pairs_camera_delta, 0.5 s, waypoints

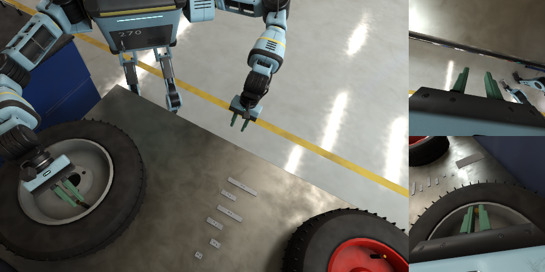R -359 179 634, 53 79 32, -68 62 -39, 11. L 137 -42 920, -19 65 73, -87 -45 18, 36. Camera 974, 7 -48 -88

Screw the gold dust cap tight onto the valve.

R: position x=+3 y=-1 z=+2 rotation rx=-2.1 ry=+15.7 rz=+28.1 grip=-2 | L: position x=+0 y=+1 z=+0
